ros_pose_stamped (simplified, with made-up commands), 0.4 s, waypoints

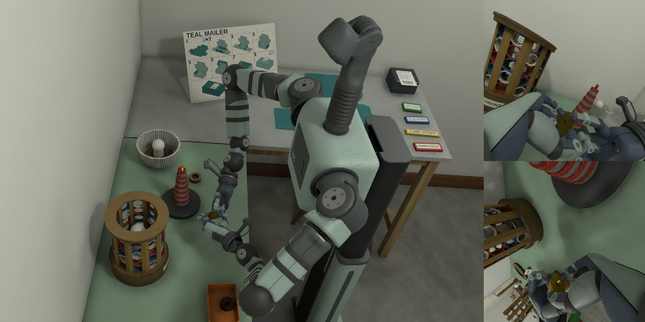R 337 -60 122, 30 93 22, 12 19 -97, 16, tips 13 19 104, 13 59 105, 6 37 58, -8 34 52. L 341 -61 125, -4 -98 -22, -100 4 0, 17, tips 14 -19 91, 14 -58 92, 5 -38 53, -8 -36 47. Base. Camera 495 928 1368, -16 -69 -70, -99 11 11
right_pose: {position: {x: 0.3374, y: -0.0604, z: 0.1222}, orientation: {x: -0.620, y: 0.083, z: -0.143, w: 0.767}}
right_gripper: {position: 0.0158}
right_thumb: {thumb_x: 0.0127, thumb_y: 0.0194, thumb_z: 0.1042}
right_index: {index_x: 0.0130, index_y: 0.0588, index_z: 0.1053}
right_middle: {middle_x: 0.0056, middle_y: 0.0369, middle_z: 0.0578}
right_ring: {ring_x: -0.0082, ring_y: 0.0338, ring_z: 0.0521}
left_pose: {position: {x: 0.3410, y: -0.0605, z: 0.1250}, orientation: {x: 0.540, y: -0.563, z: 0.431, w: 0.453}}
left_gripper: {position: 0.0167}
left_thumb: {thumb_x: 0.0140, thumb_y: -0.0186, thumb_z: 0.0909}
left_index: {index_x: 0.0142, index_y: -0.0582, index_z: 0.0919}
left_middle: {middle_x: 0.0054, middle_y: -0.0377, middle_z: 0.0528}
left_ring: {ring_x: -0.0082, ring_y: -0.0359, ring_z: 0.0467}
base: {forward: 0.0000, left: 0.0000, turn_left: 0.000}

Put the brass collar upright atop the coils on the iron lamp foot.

right_pose: {position: {x: 0.3376, y: -0.0604, z: 0.1222}, orientation: {x: -0.620, y: 0.083, z: -0.143, w: 0.767}}
right_gripper: {position: 0.0013}
right_thumb: {thumb_x: 0.0134, thumb_y: 0.0301, thumb_z: 0.1016}
right_index: {index_x: 0.0146, index_y: 0.0463, index_z: 0.1024}
right_middle: {middle_x: 0.0056, middle_y: 0.0369, middle_z: 0.0539}
right_ring: {ring_x: -0.0082, ring_y: 0.0337, ring_z: 0.0488}
left_pose: {position: {x: 0.3408, y: -0.0605, z: 0.1250}, orientation: {x: 0.541, y: -0.563, z: 0.431, w: 0.453}}
left_gripper: {position: 0.0180}
left_thumb: {thumb_x: 0.0139, thumb_y: -0.0176, thumb_z: 0.0909}
left_index: {index_x: 0.0143, index_y: -0.0592, index_z: 0.0920}
left_middle: {middle_x: 0.0054, middle_y: -0.0377, middle_z: 0.0527}
left_ring: {ring_x: -0.0082, ring_y: -0.0360, ring_z: 0.0467}
base: {forward: 0.0001, left: 0.0000, turn_left: 0.000}
